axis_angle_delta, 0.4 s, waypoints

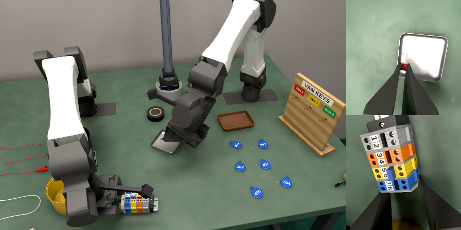R 462 -174 18, -20 13 -97, 97 -10 -21, 43. L 282 -39 56, -4 -35 -94, -76 62 -20, 10. Camera 869 -88 664, -74 9 -66, 12 99 -1

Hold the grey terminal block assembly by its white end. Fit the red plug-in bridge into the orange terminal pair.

right position: -0.2 0.7 0.0; rotation: 0.00 0.00 -1.00 3.5; gripper: 3.9
left position: 3.1 -1.3 1.0; rotation: 0.03 -0.86 -0.51 20.3; gripper: 0.0
